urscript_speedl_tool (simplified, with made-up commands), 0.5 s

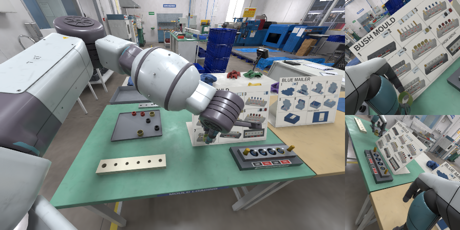R 802 341 231, -1 100 0, -69 -1 72, 45, tips 21 13 153, 21 103 155, 9 54 93. L 156 398 339, 0 100 0, -12 0 -99, 16, tips 21 -32 153, 23 -82 155, 9 -55 79. Base. Head 26 39. Camera 1374, 0 64 77, 100 0 0

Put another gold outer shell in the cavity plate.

right: speedl(in_tool([0.000, 0.000, 0.000, 0.00, 0.00, 0.00]), a=5)
right: rq_move(158)
right: set_thumb([0.000, 0.000, 0.000])
right: set_index([0.000, 0.000, 0.000])
right: set_middle([0.000, 0.000, 0.000])
left: speedl(in_tool([0.232, 0.022, -0.005, -0.01, -0.01, 0.08]), a=5)
left: rq_move(254)
left: set_thumb([0.000, 0.000, 0.000])
left: set_index([0.000, 0.000, 0.000])
left: set_middle([0.000, 0.000, 0.000])
set_base([0.000, 0.000, 0.000])
set_head([0.00, 0.00])
